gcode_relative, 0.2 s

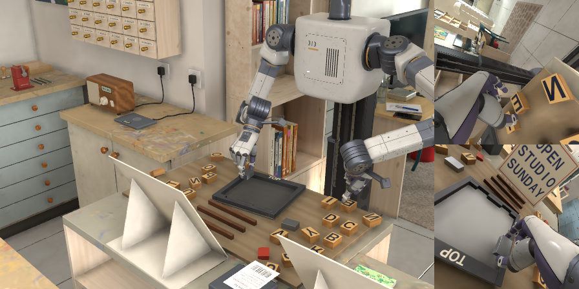R 427 -87 61, 0 0 -100, 98 18 0, 25, tips 15 19 124, 15 74 125, 6 45 63, -10 42 56, -22 42 51. L 340 262 65, 0 -38 -93, 100 0 -1, 33, tips 15 -14 124, 15 -80 125, 6 -44 74, -10 -40 66, -21 -40 60. Base. Camera 1596 930 825, -65 -65 -39, -70 72 -2

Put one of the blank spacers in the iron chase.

T1 G91 G1 X0.2 Y-0.9 Z-13.1 A0.5 B0.0 C0.0 S10.2
T2 G91 G1 X0.0 Y0.0 Z0.0 A0.0 B0.0 C0.0 S33.5
